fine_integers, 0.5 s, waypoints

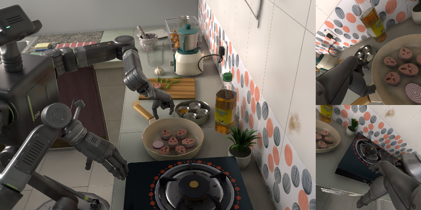R 434 -245 984, 0 0 -100, 100 0 0, 96, tips 15 -12 123, 21 106 124, 4 106 125, -13 107 122, -28 104 102. L 519 197 882, 0 0 -100, -78 -63 0, 32, tips 15 -14 124, 15 -79 125, 7 -44 74, -10 -40 65, -21 -39 59. Base. Camera 763 -860 1631, -21 81 -54, 98 20 -7
43372,-24536,98408,-22184,-22196,4,9600,1493,-1201,12307,2112,10563,12425,394,10632,12533,-1255,10667,12163,-2816,10435,10224,51929,19696,88213,-28368,13484,7,3205,1505,-1436,12412,1503,-7891,12531,655,-4391,7365,-974,-4028,6549,-2117,-3939,5891,0,0,0

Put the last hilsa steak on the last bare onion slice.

43392,-24429,98469,-22197,-22209,32,9600,1492,-1200,12307,2112,10562,12425,393,10631,12533,-1256,10666,12164,-2816,10434,10224,46065,38973,89209,-25105,18909,4,3241,1516,-1434,12410,1506,-7872,12532,656,-4395,7386,-977,-4030,6562,-2127,-3947,5860,-5,9,-1
